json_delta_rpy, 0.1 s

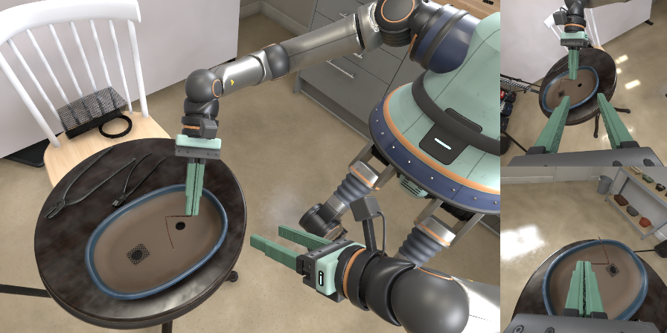R 598 -235 114, 53 52 -67, 80 -58 17, 1. L 557 -73 201, 6 -81 -59, -92 18 -34, 48. Camera 754 41 655, -45 -41 -79, -75 66 8

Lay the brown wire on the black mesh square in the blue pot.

{"right": {"position": {"x": 18.8, "y": -5.4, "z": -6.5}, "rotation": {"roll": 1.3, "pitch": 1.6, "yaw": -2.4}, "grip": 0.00}, "left": {"position": {"x": 0.5, "y": 0.4, "z": 0.3}}}
